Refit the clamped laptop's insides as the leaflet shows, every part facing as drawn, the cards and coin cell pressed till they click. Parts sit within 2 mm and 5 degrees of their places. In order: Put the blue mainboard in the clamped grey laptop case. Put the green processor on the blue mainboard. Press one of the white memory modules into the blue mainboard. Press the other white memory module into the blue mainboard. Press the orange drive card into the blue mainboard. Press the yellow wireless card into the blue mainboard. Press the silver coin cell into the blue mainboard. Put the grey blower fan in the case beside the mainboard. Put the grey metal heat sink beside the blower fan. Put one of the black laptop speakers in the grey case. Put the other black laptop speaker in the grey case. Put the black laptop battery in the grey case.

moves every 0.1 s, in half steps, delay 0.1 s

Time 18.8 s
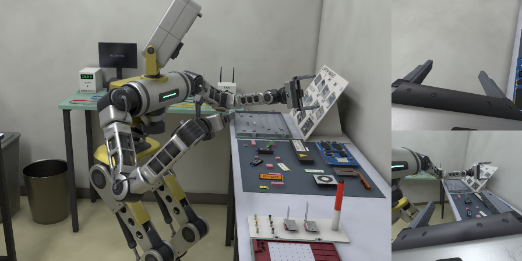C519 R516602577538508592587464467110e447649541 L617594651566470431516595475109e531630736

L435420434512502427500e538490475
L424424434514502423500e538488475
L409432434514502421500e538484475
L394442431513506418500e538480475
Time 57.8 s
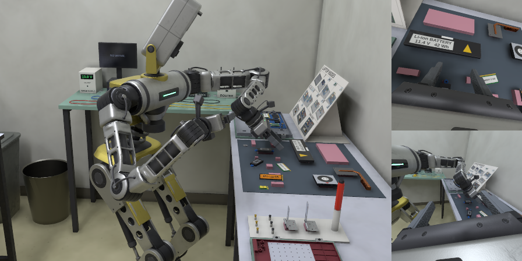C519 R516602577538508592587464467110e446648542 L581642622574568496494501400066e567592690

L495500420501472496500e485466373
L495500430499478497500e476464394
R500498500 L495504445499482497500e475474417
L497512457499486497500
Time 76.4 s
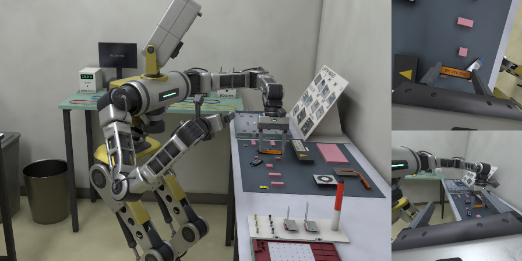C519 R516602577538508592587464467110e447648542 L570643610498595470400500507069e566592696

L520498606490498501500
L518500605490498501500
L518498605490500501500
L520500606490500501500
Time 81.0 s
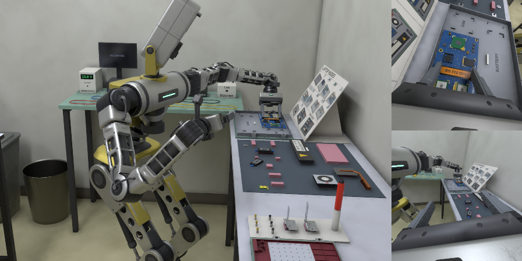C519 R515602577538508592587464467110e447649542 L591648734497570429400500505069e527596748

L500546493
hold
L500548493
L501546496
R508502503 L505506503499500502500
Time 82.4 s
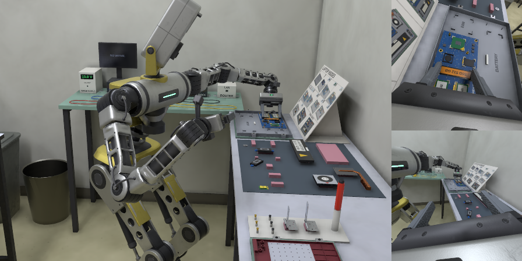C519 R516602577538508592587464467110e447649541 L591648734496569427400500505069e528597748

L500500500
L500500500502500501510
L500500500500500500504
hold
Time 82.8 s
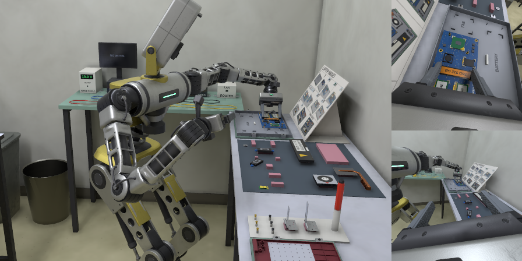C519 R516602577538508592587464467110e447649541 L591648734496569428400500505079e527596748

hold
L500500500
L499486494
L497470486500500500470
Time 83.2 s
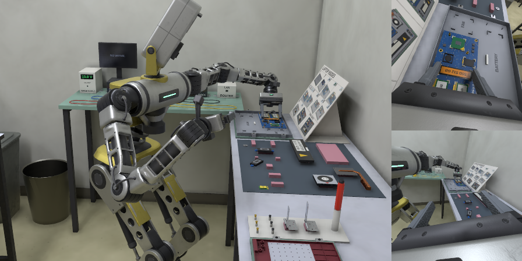C519 R516602577538508592587464467110e447649541 L591648734496569428400500505073e527596748

L492470457
L485482421500500500480
L480494399498500499500
L478498390
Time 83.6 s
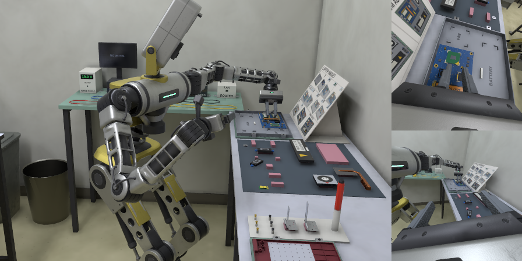C519 R516602577538508592587464467110e447649541 L589643722496569428400500505024e521596751

L479500389497500501500e480502509
L478500390497500501500e490504505
L478500390496500499500e496502502
L478500390e507498500
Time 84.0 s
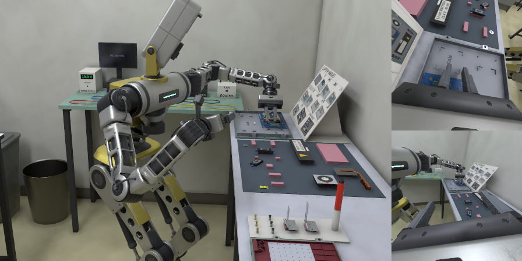C519 R516602577538508592587464467110e447649541 L584643699496568427400500505024e516595753

L480502392497500501500e515500495
L481500390497500501500e524500492
L478500390497500501500e531500489
L478500390e536500485
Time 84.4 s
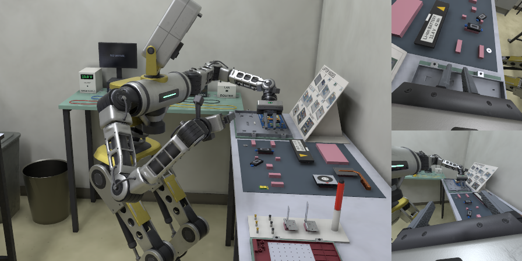C519 R516602577538508592587464467110e447649542 L579643675496567426400500505024e519595752

L480500392497500501500
L480498392
L478500390498500499500
L478500390497500498500
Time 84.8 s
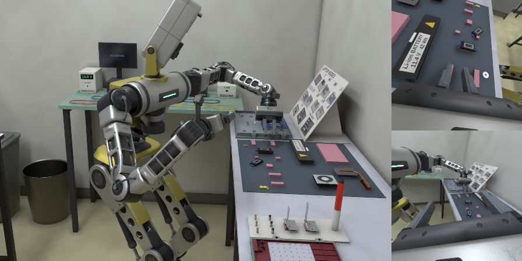C519 R516602577538508592587464467110e447649542 L575643651496566425400499505024e529595747

L478500390
L480500392497500501500
L480500392497500501500
L480500392497500501500e570500429
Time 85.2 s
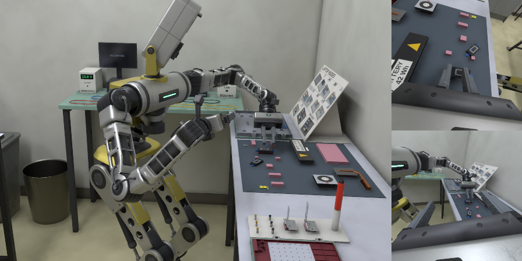C519 R516602577538508592587464467110e447649541 L571643630496565424400500506024e543597737

L477500392e565498418
L480498392498500499500e561496413
L480500392497500501500e554502406
L480500392e547500402
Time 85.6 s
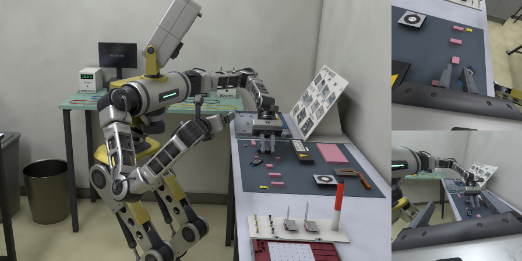C519 R516602577538508592587464467110e447649542 L565643604495564423400500506024e557597720

L477500392497498501500
L479500393
L480500394497500501500
L481500397
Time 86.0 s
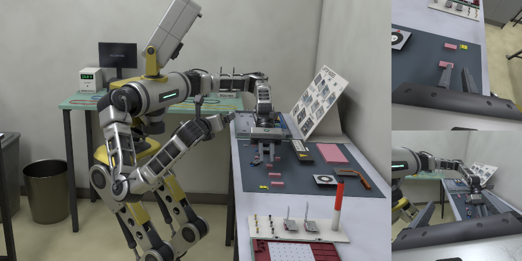C519 R516602577538508592587464467110e447649541 L560643580495562422400500506024e566597698

L483500408
L487502420498498499500
L489506436e496504433
L491510449e494502446
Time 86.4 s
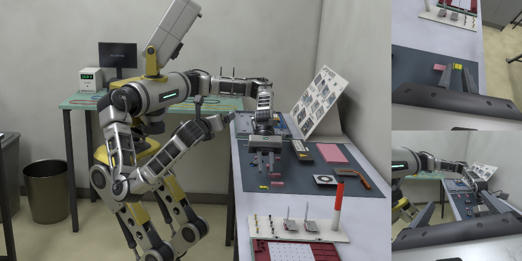C519 R516602577538508592587464467110e447649541 L557643561495561421400500506024e567599677

L494514465
L498518482
L500514493
hold
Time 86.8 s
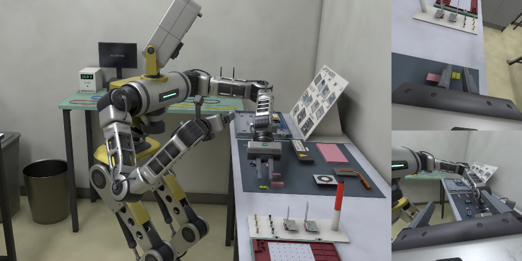C519 R516602577538508592587464467110e447649542 L555646555496561421400500506024e566600669

hold
L502500501
hold
hold
L503500499
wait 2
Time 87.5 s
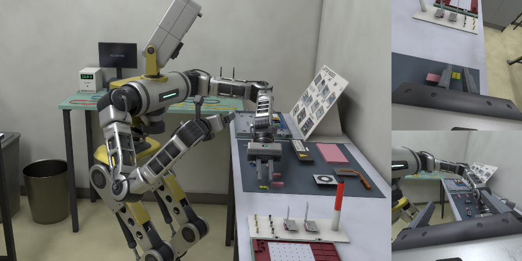C519 R516602577538508592587464467110e447649542 L555646555496561421400500506024e566601669

L494506501497502501500
L489512502496502502500
L493516503
L497516501
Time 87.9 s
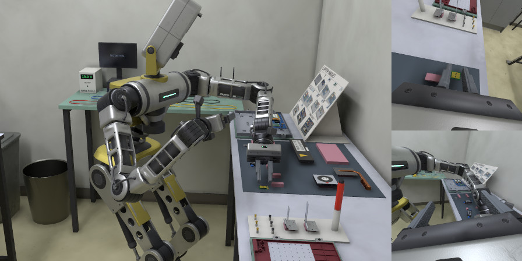C519 R516602577538508592587464467110e447649542 L555648555495560420400500506024e566602669

L500514500
L500512500
L500508500
hold
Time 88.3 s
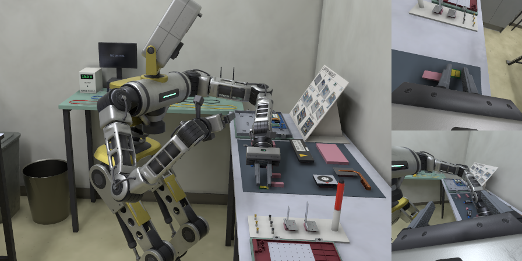C519 R516602577538508592587464467110e447649542 L554651555494560420400499507024e566604669

L500502500
L500502500498500499492
hold
L500500500
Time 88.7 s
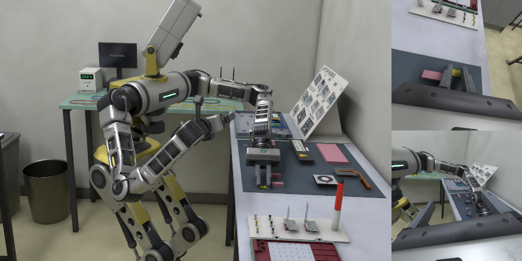C519 R516602577538508592587464467110e447649542 L554651555495560420400500507020e566604669

L500498500
L500492500502500501496
L500480500
L500472500
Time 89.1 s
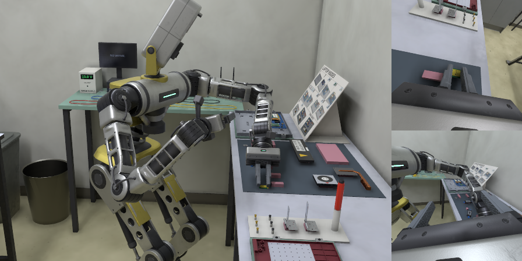C519 R516602577538508592587464467110e447649542 L554650555495560420400499506019e566604669

L500472500
L500474500
L500482500
hold
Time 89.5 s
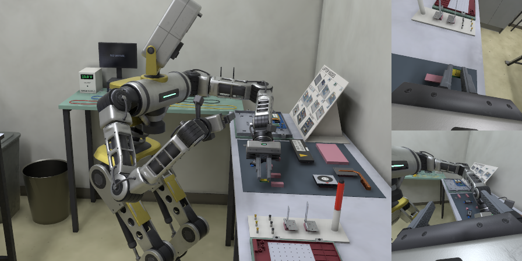C519 R516602577538508592587464467110e447649542 L554645555494560420400500507019e566601670

hold
hold
L503496521
L507490545e506488542
L512490573e506486571
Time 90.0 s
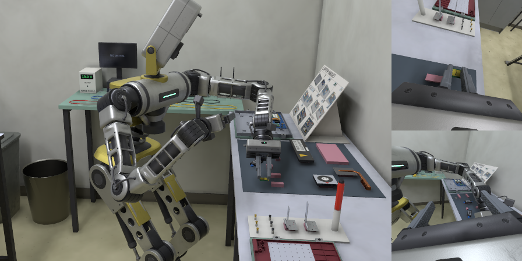C519 R516602577538508592587464467110e447649542 L555644556494560420400500507019e566601671

L515496594e502490592
L518502607e495494611
L516502611e486492610
L516500611
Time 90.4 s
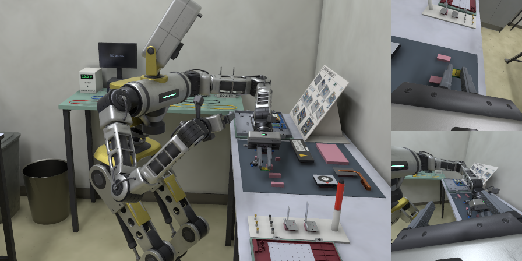C519 R516602577538508592587464467110e447649542 L558642575495559420400500506019e567598690

L517500609
L519500610
L518500612
L518500612
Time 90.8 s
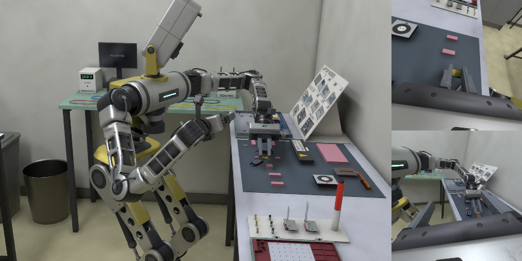C519 R516602577538508592587464467110e447649542 L562642599495560420400500506019e560598714

L519502610
L519500610
L519500610
L516500611
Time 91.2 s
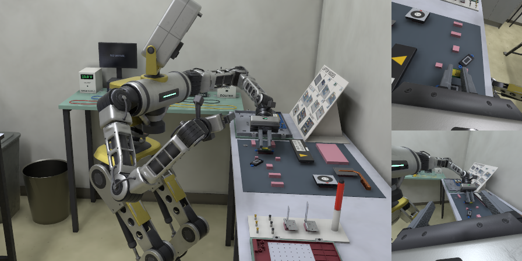C519 R516602577538508592587464467110e447649542 L566642623495560420400500506019e546597734

L519500610
Re500502500 L519500610e426496547
L519500610
L517500609
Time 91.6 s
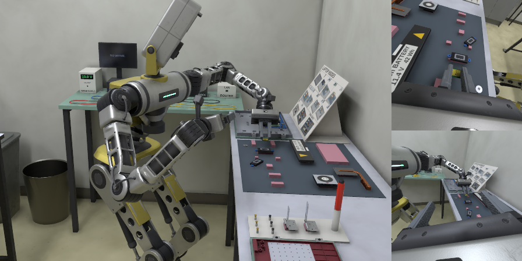C519 R516602577538508592587464467110e447649542 L570642647495559420400499506019e529595747

L517500609
L519500610
L519500610
L519500610e465506513
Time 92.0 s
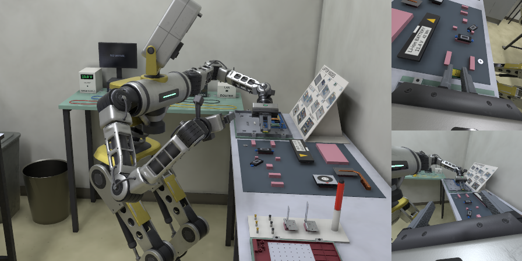C519 R516602577538508592587464467110e447649542 L573642667495559420400500506019e517594752

L519500610e476506508
L519500610e485502505
L518500607e493500503
L518500605502498501500e503502499
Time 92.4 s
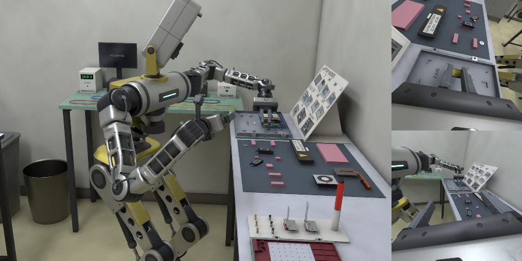C519 R516602577538508592587464467110e447649542 L577641692495559420400500506019e511595754

L517502602e511502498
L515502591e519502496
L513504575e522502495
Re499500502 L511512557e522504493
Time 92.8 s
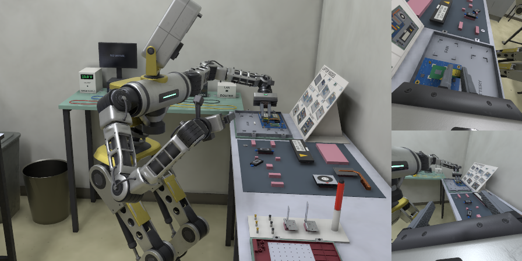C519 R516602577538508592587464467110e447649541 L581641716495559420400500506019e513596754

L508520543
L505522525
L503518509
L502512501
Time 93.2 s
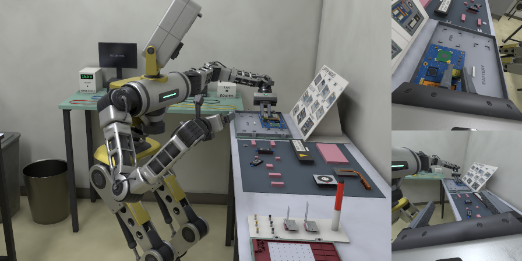C519 R516602577538508592587464467110e447649542 L583644726495560420400499505019e517596752

L500508500
hold
hold
hold
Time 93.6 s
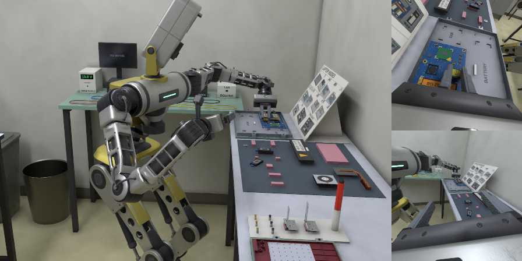C519 R516602577538508592587464467110e447649542 L583646726495560420400499506019e518597752

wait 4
L497504501
L497508501498500499500
L498508499
L500506500
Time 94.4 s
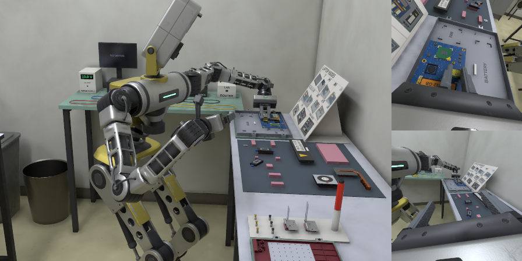C519 R516602577538508592587464467110e447649542 L583647726495559419400500506019e518597752

L501512498
L499518497
L501526496
L499532494
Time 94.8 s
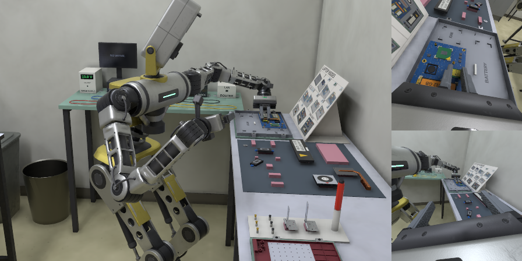C519 R516602577538508592587464467110e447649542 L583647726496558419400501505019e518597752

L500538493
L498544492
L498544492
hold
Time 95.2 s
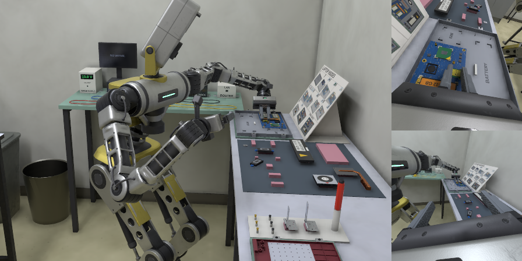C519 R515602577538508592587464467110e447649542 L583648726497556417400501505019e519597752

L499544494
L501542496
L501534496
L499522497
L499514497
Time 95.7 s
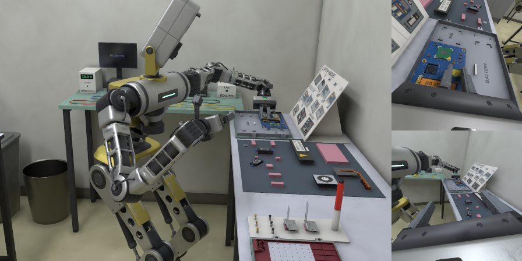C519 R515602577538508592587464467110e447649542 L583648726496556417400501505019e519597751

L500506500
hold
hold
hold
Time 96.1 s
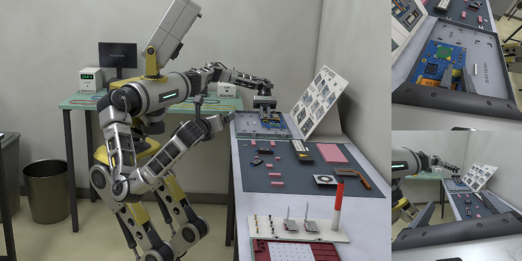C519 R516602577538508592587464467110e447649542 L583648726495559419400500506019e518597752

hold
L500504500
L501502498502500501517
hold
L500504500
hold
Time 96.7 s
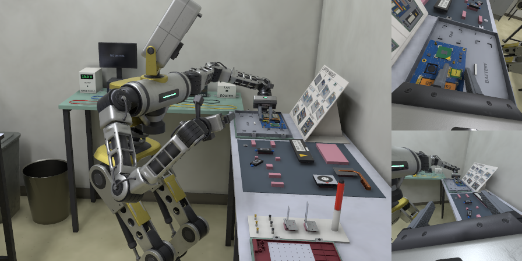C519 R516602577538508592587464467110e447649542 L583648726495559419400500505036e518597752

L498500499
L497484493
L492468483500500500489
L480472454
L467486422e451496513
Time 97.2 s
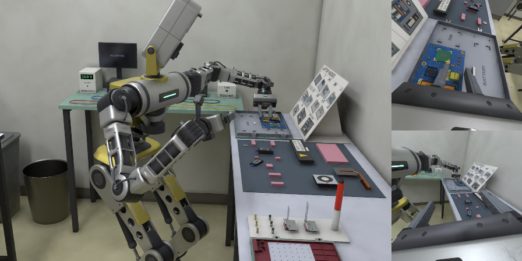C519 R516602577538508592587464467110e447649542 L582644724495559419400500506030e516596753

L461492406e449500512
L458496403e458500509
L459498402500500500500e467498507
L459498402
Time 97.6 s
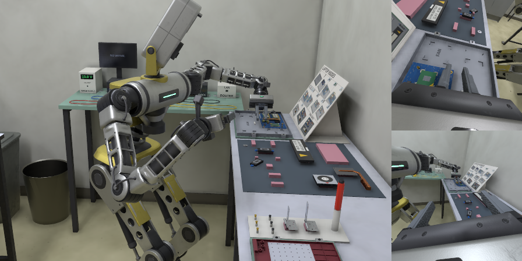C519 R516602577538508592587464467110e447649542 L574642706495559420400500506025e506595755

L460496400
L459498402
L457498401
L459498402
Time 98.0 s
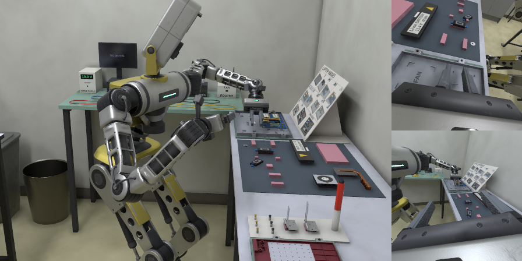C519 R516602577538508592587464467110e447649542 L565642684495560420400500506025e503594756

L461498406e517496499
L462498411501500498500e528498494
L467498422e529496495
L473500432
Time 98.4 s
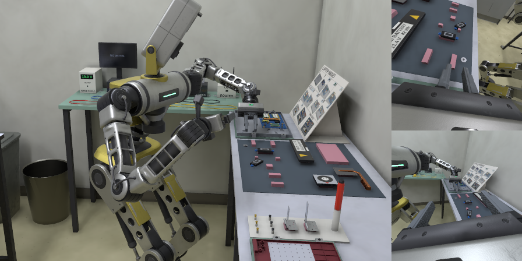C519 R516602577538508592587464467110e447649542 L557641666495560420400500505025e507592755

L478504445
L482510457
L489516474
L493518486
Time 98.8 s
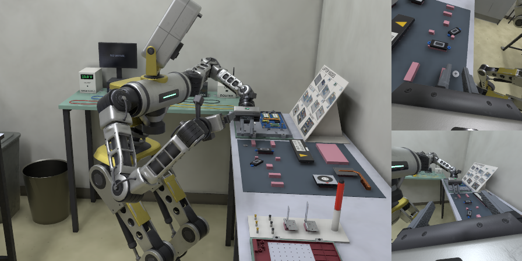C519 R516602577538508592587464467110e447649541 L551642652496560420400500506025e514591753

hold
hold
hold
hold
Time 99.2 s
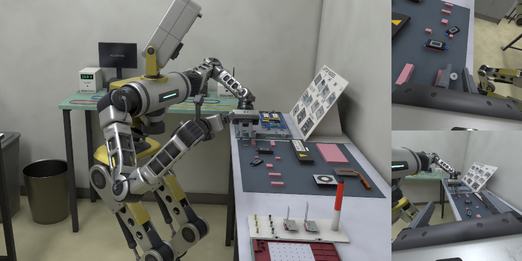C519 R516602577538508592587464467110e447649542 L550645650496560420400500506025e516591753

L502514501
L502526501
L500526500
L500520500
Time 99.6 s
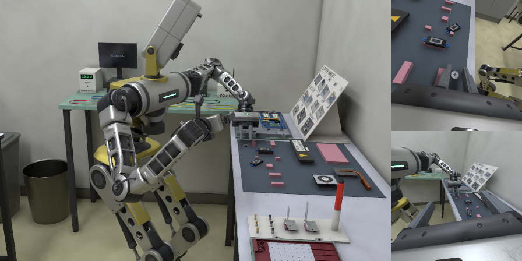C519 R516602577538508592587464467110e447649542 L551648650496560420400500506025e517592752

L499514502
L499510502
L500508500
hold
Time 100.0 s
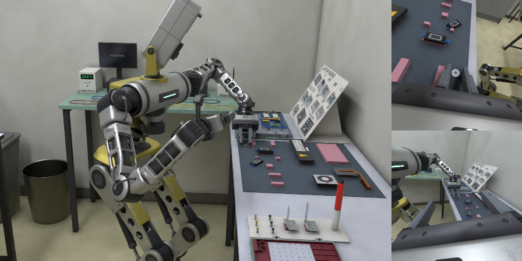C519 R516602577538508592587464467110e447649542 L550651650496560420400500506025e518592752

hold
L500500500500500500491
hold
hold
